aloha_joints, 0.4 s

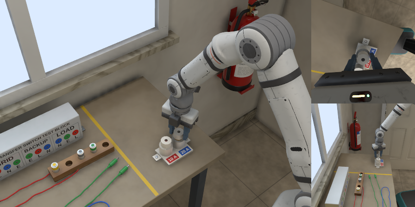R joints 12 35 111 0 34 -109, 546 -106 68, -1 0 -100, -99 -12 1, 42. Torso joints 563. Camera 93 595 1047, 44 -55 -71, -78 -62 0
[0.214, 0.616, 1.936, -0.001, 0.598, -1.902, 0.38, 0.563]

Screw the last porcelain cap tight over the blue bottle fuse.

[0.212, 0.614, 1.940, -0.006, 0.594, -2.778, 0.38, 0.563]
